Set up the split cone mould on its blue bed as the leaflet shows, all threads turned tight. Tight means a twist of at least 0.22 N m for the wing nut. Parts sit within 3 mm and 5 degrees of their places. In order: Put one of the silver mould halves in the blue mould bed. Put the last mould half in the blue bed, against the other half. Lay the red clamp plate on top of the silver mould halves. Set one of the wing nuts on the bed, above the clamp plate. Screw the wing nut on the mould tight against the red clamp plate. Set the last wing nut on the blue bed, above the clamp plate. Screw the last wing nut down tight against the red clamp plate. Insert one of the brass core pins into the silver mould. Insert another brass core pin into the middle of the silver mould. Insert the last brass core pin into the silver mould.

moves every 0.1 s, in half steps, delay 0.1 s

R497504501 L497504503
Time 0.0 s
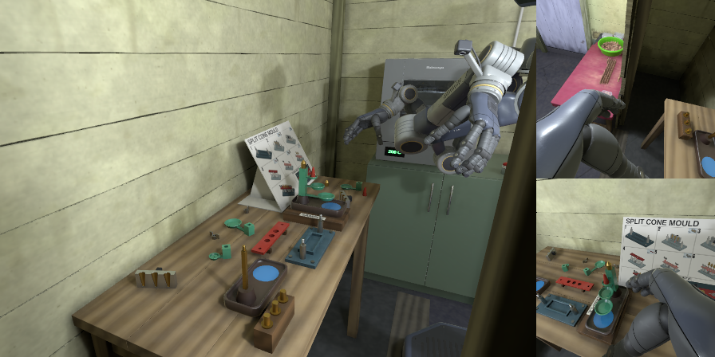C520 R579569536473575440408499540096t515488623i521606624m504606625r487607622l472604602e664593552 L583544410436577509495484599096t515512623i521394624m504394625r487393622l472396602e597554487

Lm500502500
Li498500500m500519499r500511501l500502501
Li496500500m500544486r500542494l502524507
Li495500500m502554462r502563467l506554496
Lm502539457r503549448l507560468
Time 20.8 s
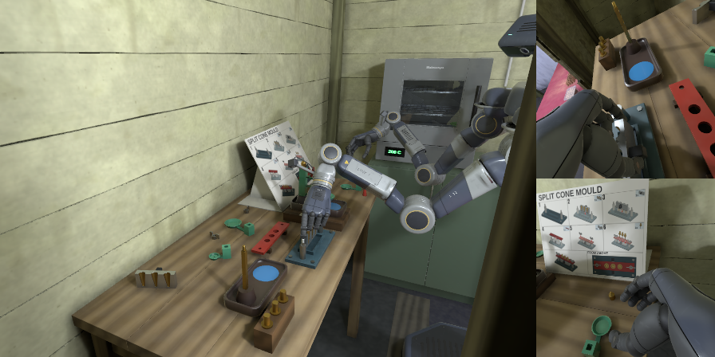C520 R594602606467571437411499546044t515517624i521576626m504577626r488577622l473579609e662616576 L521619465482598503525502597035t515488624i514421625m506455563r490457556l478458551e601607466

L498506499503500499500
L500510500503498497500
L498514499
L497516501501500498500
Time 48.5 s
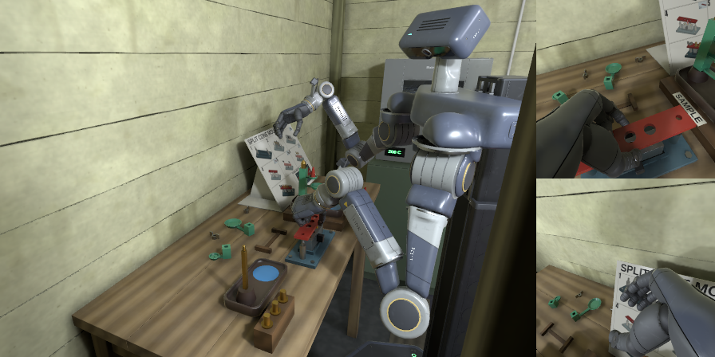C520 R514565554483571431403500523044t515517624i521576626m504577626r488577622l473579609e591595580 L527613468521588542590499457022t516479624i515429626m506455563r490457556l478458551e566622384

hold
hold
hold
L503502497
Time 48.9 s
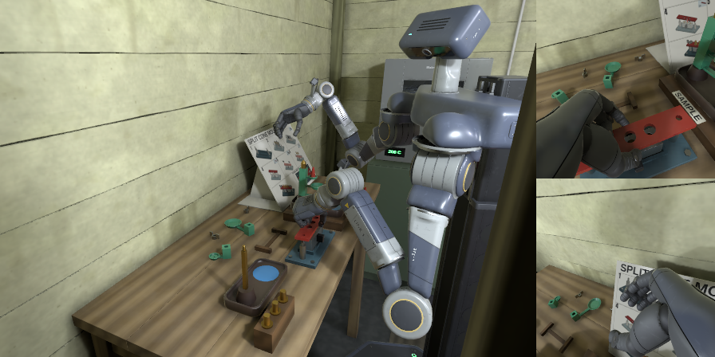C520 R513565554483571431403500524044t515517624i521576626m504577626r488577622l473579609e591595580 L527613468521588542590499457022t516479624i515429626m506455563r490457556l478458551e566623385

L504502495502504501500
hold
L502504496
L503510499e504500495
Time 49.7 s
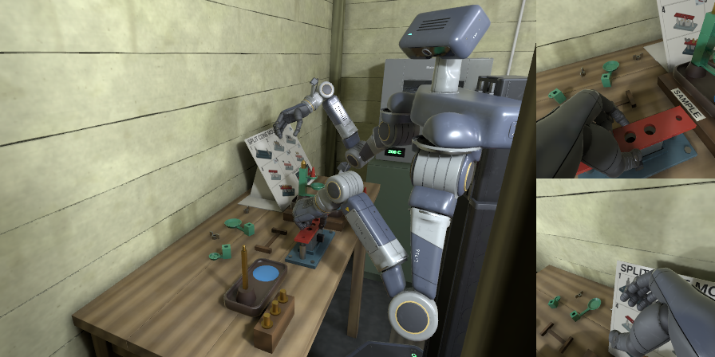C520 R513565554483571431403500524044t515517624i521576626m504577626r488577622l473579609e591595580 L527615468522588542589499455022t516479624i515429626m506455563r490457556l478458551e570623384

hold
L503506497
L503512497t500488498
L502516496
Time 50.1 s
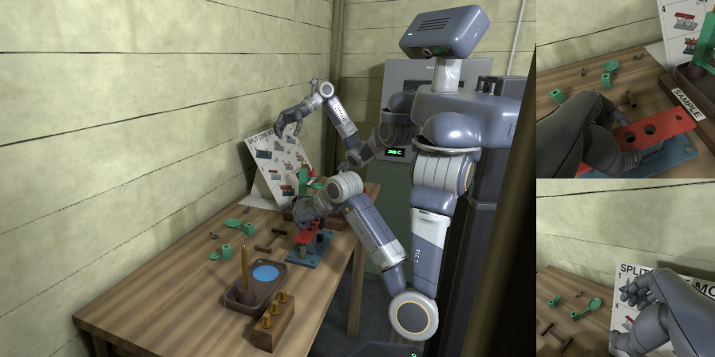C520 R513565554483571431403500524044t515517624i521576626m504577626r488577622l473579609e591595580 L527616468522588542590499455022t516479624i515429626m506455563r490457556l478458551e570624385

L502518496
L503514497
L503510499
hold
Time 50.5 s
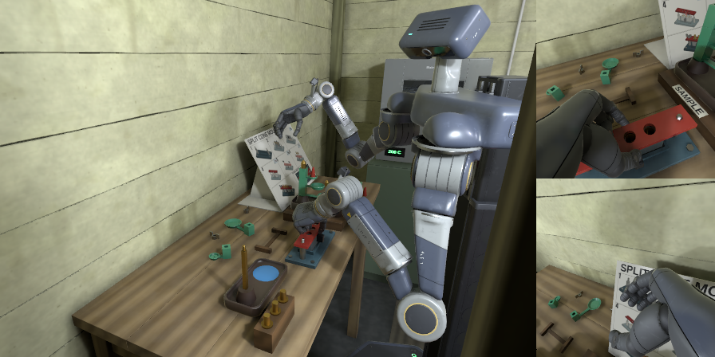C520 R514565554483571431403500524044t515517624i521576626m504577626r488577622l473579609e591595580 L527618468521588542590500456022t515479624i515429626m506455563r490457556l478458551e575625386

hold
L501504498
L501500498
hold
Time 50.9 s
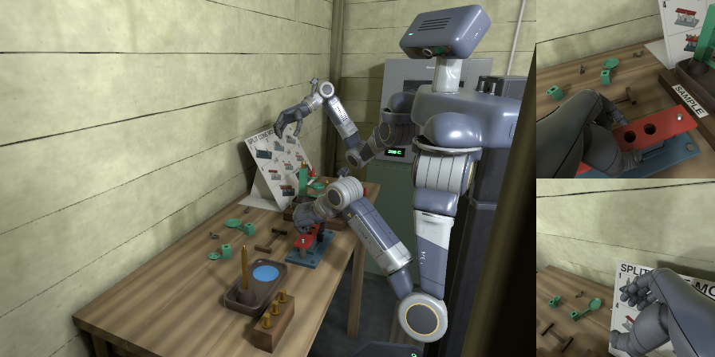C520 R514565554483571431403500524044t515517624i521576626m504577626r488577622l473579609e591595580 L527618468521588543590500455022t516479624i515430626m506455563r490457556l478458551e575625386

L502502496
L504502495
L506502496
L505502498
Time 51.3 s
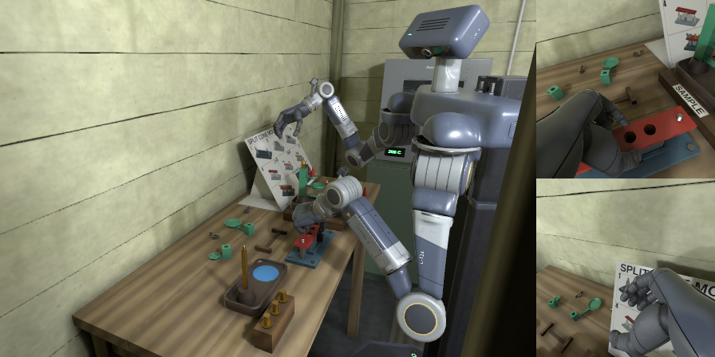C520 R513565554483571431403500524044t515517624i521576626m504577626r488577622l473579609e591595580 L527618468522588542589499455022t515479624i515429626m506455563r490457556l478458551e575625386

L504502502
hold
L500502500
L499502497
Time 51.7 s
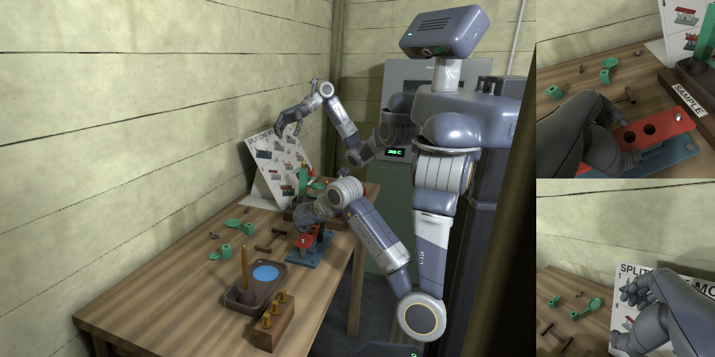C520 R513565554483571431403500524044t515517624i521576626m504577626r488577622l473579609e591595580 L527619468521588542590499455022t515479624i515429626m506455563r490457556l478458551e575625386

L500502496
L502504496
L503504497
L503504497
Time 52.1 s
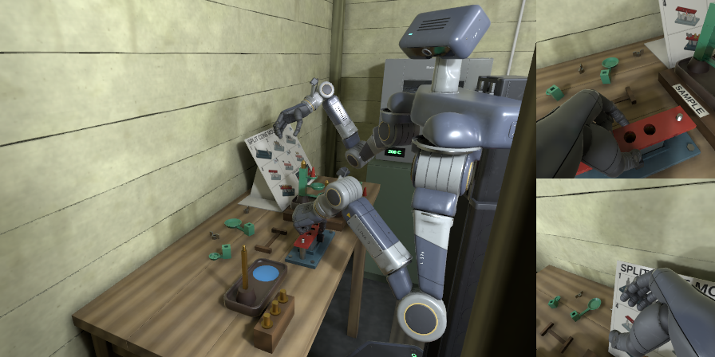C520 R513565554483571431403500524044t515517624i521576626m504577626r488577622l473579609e591595580 L527619468522588542590499455022t515479624i515429626m506455563r490457556l478458551e575625386

hold
hold
hold
hold
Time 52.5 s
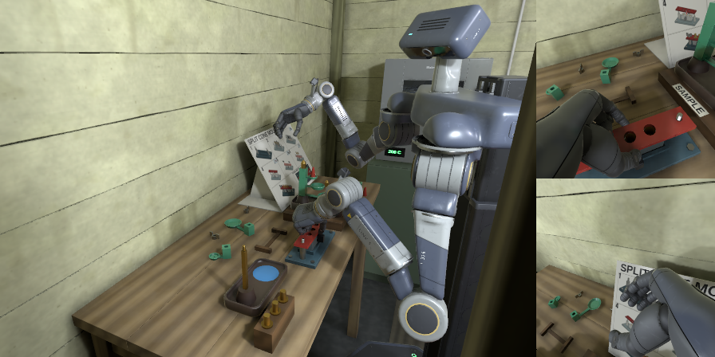C520 R513565554483571431403500524044t515517624i521576626m504577626r488577622l473579609e591595580 L527619468521588542590500455022t515479624i515429626m506455563r490457556l478458551e576625386

Lt500489498
Lt500495499i501506499
Lt500501500i500499500
Lt500502500i500498500
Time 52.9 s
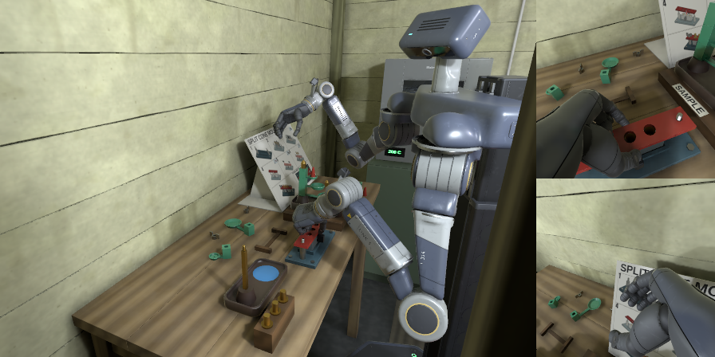C520 R513565554483571431403500524044t515517624i521576626m504577626r488577622l473579609e591595580 L527619468521588542590500455022t515480624i515429626m506455563r490457556l478458551e575625386

Lt500502500i500497500
L503500499t500503500i500496500
L501496498t500508500i500489500m500501503r500501502l500501502
L499486502t500506500m500501507r500503504l500501503
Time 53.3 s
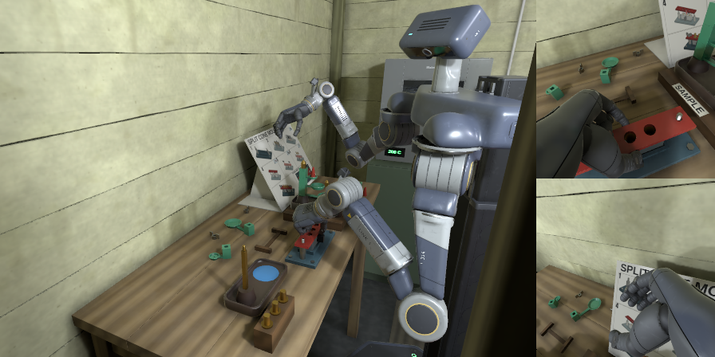C520 R514565554483571431403500524044t515517624i521576626m504577626r488577622l473579609e591595580 L527619468522588542590499455027t515482624i515426626m506455563r490457556l478458551e575625386

L493476506t500503500i500495499m500502507r500503505l501502506
L480472522i500500499m500500506r500501506l500501504
L466476540497500501500t500494500i500503500m500499505r500500506l501502505
L451486558t500488500i500511500m500499504
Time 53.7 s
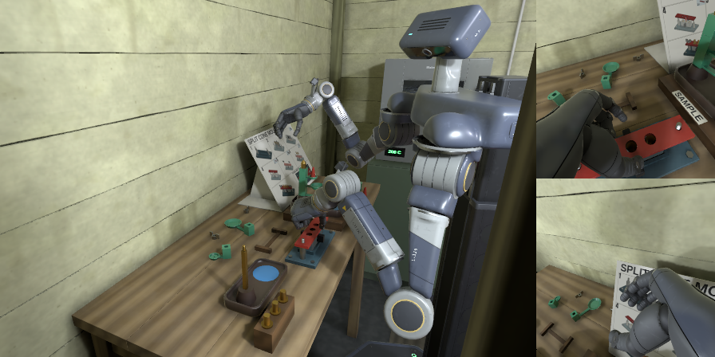C520 R514565554483571431403500524044t515517624i521576626m504577626r488577622l473579609e591595580 L525614470522588542589499455035t515488624i515418625m506457570r490460562l478460556e565622385

L440496573497502501500t500493500i500509500
L435502579498502504500t501490499i501511499m500500499r500500499e411454539
L434506581498500504500t500499500i500502500m500500501r500500501e423456546
L433510581498500504500t500498500i500502500m500500501r500500501e435460553
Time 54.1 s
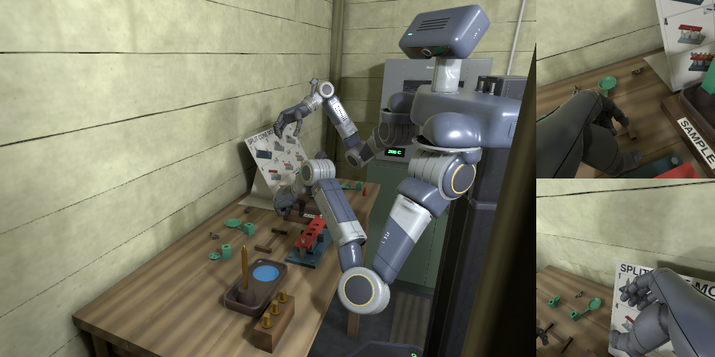C520 R513565554483571431403500524044t515517624i521576626m504577626r488577622l473579609e591595580 L512612485521590539589499454020t515478624i516429625m506456574r490460566l479461559e543613391

L433514581t500487497i501514497m500500499r500500499l500499499e444462559
L434514581498500504500t499499500i499501500m499500500r500499500l500499500e451462562
L434516581498500504500t501489497i501510497m500500499r500500499l500500499e458460567
L433518579497500503500t500506502i499493502m500500501r500500501l500500501
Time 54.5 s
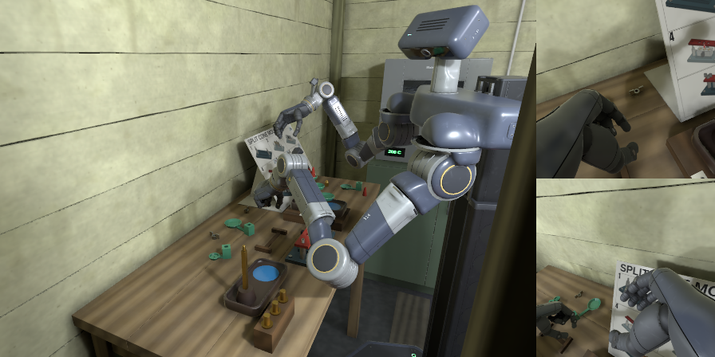C520 R513565554483571432403500524044t515517624i521576626m504577626r488577622l473579609e591595580 L497614504520591537589499454007t515469623i516437624m506456573r490460565l479461559e529604404

L434522577497500503500
L439526575498502504500
L444530568498502504500
L455534551498500504500
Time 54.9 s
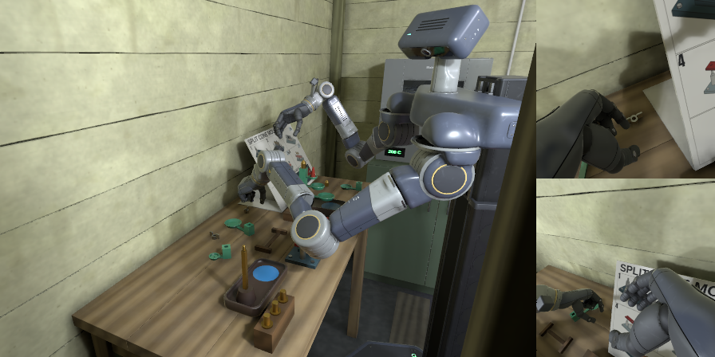C520 R513565554483571432403500524044t515517624i521576626m504577626r488577622l473579609e591595580 L483618522520592535588499452016t515474625i515431626m506456574r490460566l479461560e523595420

L467536534498500504500
L480532518
L491522505
L499512497499498502500
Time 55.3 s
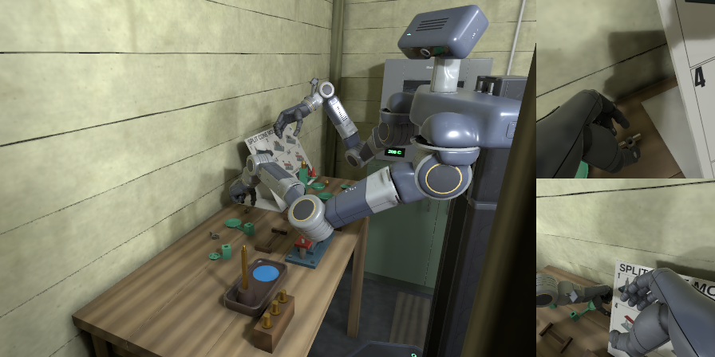C520 R514565554483571431403500524044t515517624i521576626m504577626r488577622l473579609e591595580 L476624531519592533588499452017t515475625i515431626m506456574r490460566l479461560e523591430

hold
hold
hold
hold
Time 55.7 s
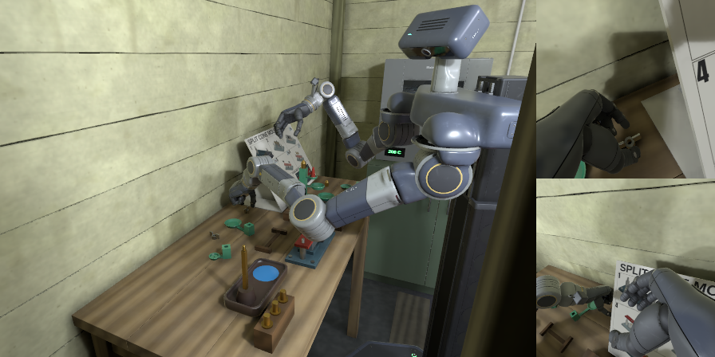C520 R514565554483571432403499524044t515517624i521576626m504577626r488577622l473579609e591595580 L475626531518593533588500452017t515475625i515431626m506456574r490460566l479461560e523592431

hold
L500500496
hold
L500500496
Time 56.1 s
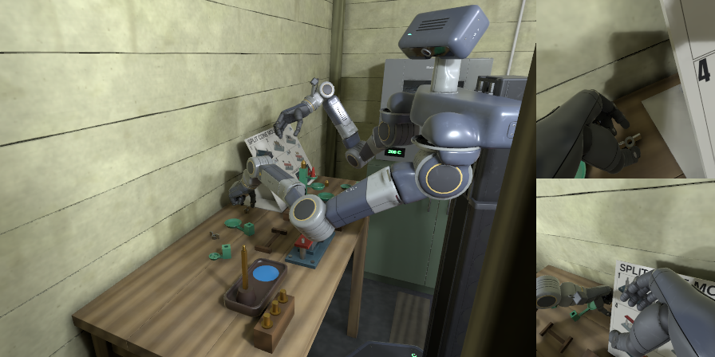C520 R514565554483571431403500524044t515517624i521576626m504577626r488577622l473579609e591595580 L475626531518593533588500452017t515475625i515431626m506456574r490460566l479461560e523592431

hold
hold
hold
L502506496
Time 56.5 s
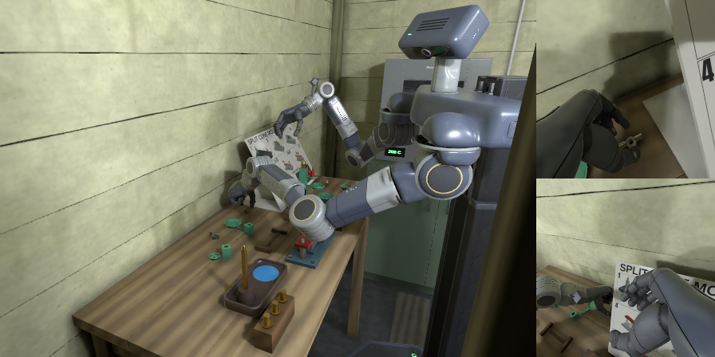C520 R514565554483571431403500524044t515517624i521576626m504577626r488577622l473579609e591595580 L475626531518593533588500453017t515475625i515431626m506456574r490460566l479461560e523592430

L500514496
L500522496
L501526498t500497500i500502500
L501522498t500493499i500506499m500500499r500500499l500500499e502500501
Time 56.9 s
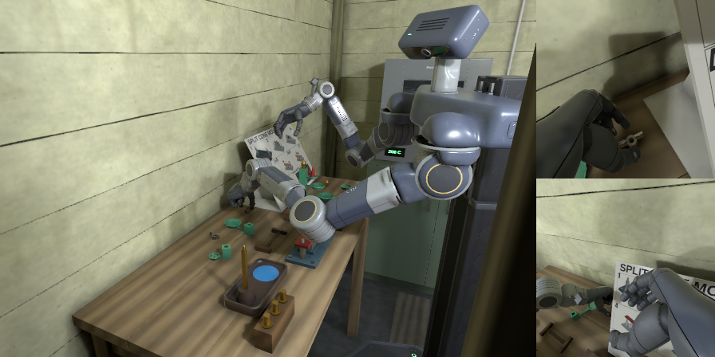C520 R514565554483571431403500524044t515517624i521576626m504577626r488577622l473579609e591595580 L474628530518593533588500453017t515475625i515431626m506456574r490460566l479461560e523593430

L501514498t500497500i500504500m499500500l501500500
L501506498t500499500i500502500m500500501
Lm500500501
Lt500497500i500505500
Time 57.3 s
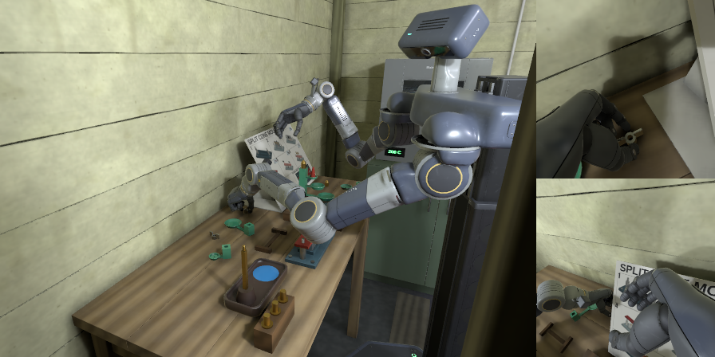C520 R514565554483571431403500524044t515517624i521576626m504577626r488577622l473579609e591595580 L474631531518593533588500453010t515471624i515435626m506457574r490460566l479461559e524593430

Lt500496500i501506500
Lt500495500i501507500
Lt500495500i501507500
Lt500496499i500505499m500500499
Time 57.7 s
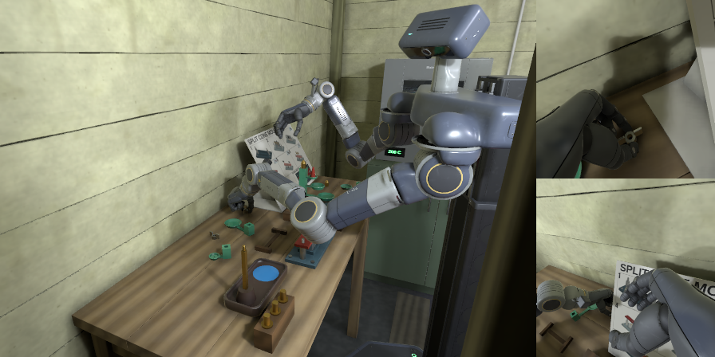C520 R514565554483571431403500524044t515517624i521576626m504577626r488577622l473579609e591595580 L474631531518593533588500453006t515469625i516439626m506457575r490460566l479461559e524593430

Lt500492497i501508497m500500497r500500498l500500498
Lt501487495i502511495r500500497
Lm500500497r500500497l500500497
Li501511496m500500497r500500497
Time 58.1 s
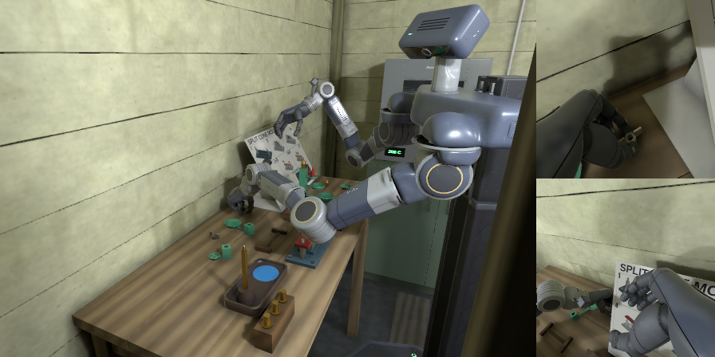C520 R514565554483571431403500524044t515517624i521576626m504577626r488577622l473579609e591595580 L474631531518593533588500453004t516468624i516442626m506456572r490460564l479461558e524593430

Lt500488497m500500497r500500497l501500498
Lm500500497r500500497l501499498
hold
Lm500500497r500500497l500500498
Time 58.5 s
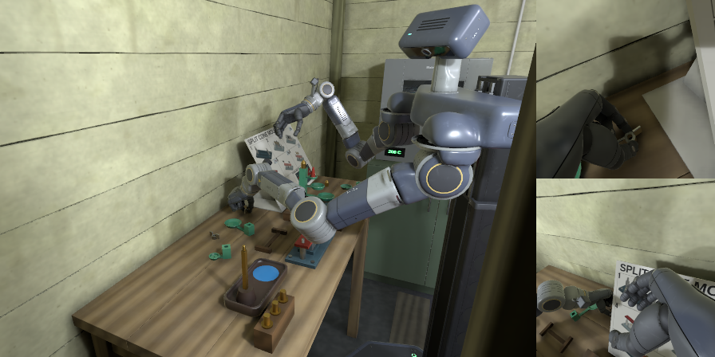C520 R514565554483571431403500524044t515517624i521576626m504577626r488577622l473579609e591595580 L474631531518593533588500453004t516467624i516441625m506456569r490460560l479460555e524593430

L502502496
L502494496i502512496m500500497r499499498l500500498
L504486495t500490497i502510497m500500497
L513468490501502503500t500493498i501507498m500499498l500499499
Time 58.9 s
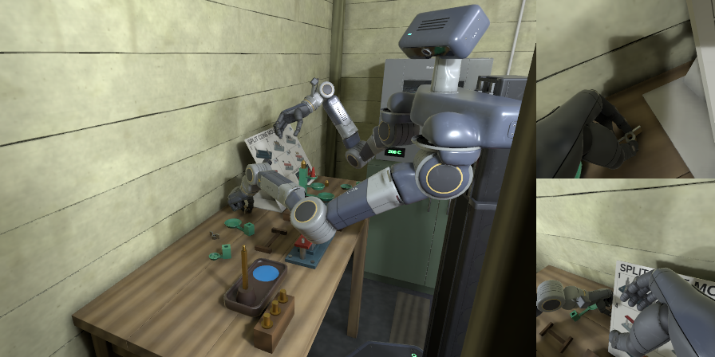C520 R514565554483571431403500524044t515517624i521576626m504577626r488577622l473579609e591595580 L474631530518593533588499453004t516467624i516441625m506456566r490460558l479460553e524593430

L524456479501506503500t500494499i501506499m500499500r500498500l500499500
L542456465500508500500m500500502r500499501l500499501
L560460453500510500500i501507498l500500501
L573468443500512500500t500493498r500500501e504522441
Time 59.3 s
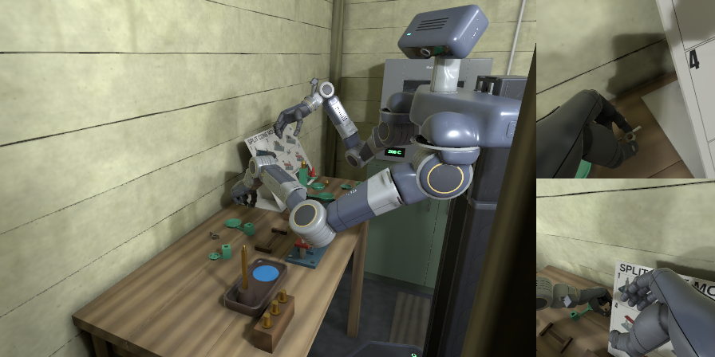C520 R514565554483571431403500524044t515517624i521576626m504577626r488577622l473579609e591595580 L479623527519593533586500450005t516467625i516440626m506455565r490458558l478459552e523594425

L581476438500512500500t500492497i501508497e510524437
L586480438501510498500t500491497i501509497m500500499r500499499e517528442
L588482439501510498500t500490497i501510497m500500498l500499499e522528446
L588484439498512499500t500489497i502511497r500499498
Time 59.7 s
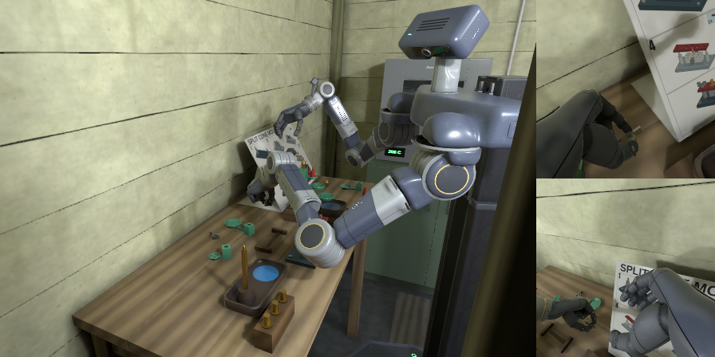C520 R514565554483571432403500524044t515517624i521576626m504577626r488577622l473579609e591595580 L496617514520593532582501443004t516467624i516441626m506456566r490458558l478459553e526600411

L588484439498512499500t500487497i502512496l500499499
L588486437499512497500m500499499
L588488439499512497500t501488496l501500499
L586490442500512500500i502512496e531518461
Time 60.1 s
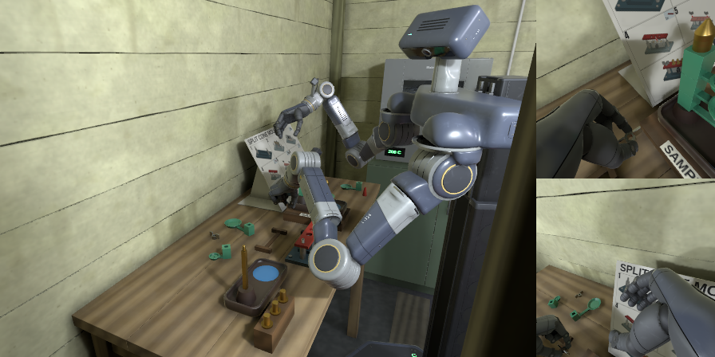C520 R514565554483571431403500524044t515517624i521576626m504577626r488577622l473579609e591595580 L515613501523593530578501437004t515467625i516441626m506455564r490457557l478458552e533606401

L580492446500512500500
L566496454499512497500
L554502464499510497500
L535504478500508500500
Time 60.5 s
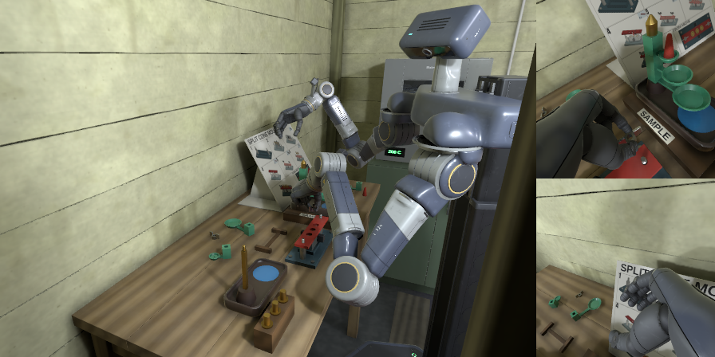C520 R514565554483571431403500523044t515517624i521576626m504577626r488577622l473579609e591595580 L531611489525593528573501431004t515467624i516441626m507455563r490457556l478458551e540611393

L521506487500506500500t501491498i501509497
Lt501494499i501506498m500501501l500500501
L503504497m500501502r500501501l500501502
Lt500493498m500501502r500501502
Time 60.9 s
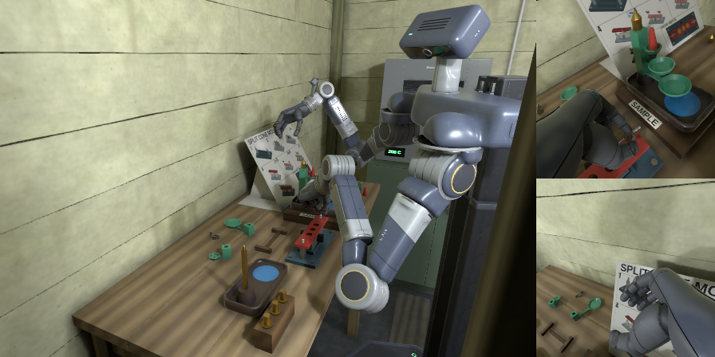C520 R514565554483571431403500523044t515517624i521576626m504577626r488577622l473579609e591595580 L536612486526593527570501428005t515468625i516441626m507455564r490457556l478458551e544613391

Lm500500502
hold
hold
hold
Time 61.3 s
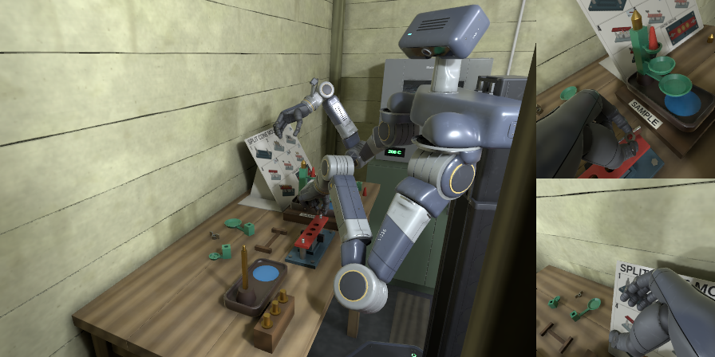C520 R513565554483571431403500524044t515517624i521576626m504577626r488577622l473579609e591595580 L536612486527593527570501428004t515467625i516441626m507456566r490458558l478459553e543613391

L504502500
hold
hold
hold
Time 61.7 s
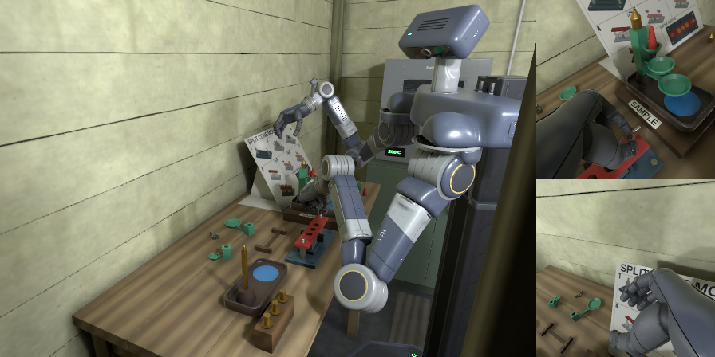C520 R513565554483571431403500524044t515517624i521576626m504577626r488577622l473579609e591595580 L536612486527593527570501428004t515467624i516441626m507455566r490458558l478459553e544613391

L503502499498500499500
L503504499
L501508498
L501510498
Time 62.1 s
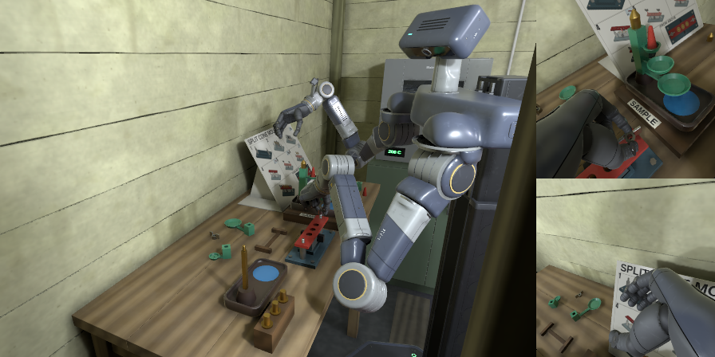C520 R514565554483571431403500523044t515517624i521576626m504577626r488577622l473579609e591595580 L536612487527593526570500428004t515467624i516441626m507455566r490458558l478459553e543613391

L501512498
L501512498
L503510497
L503508497
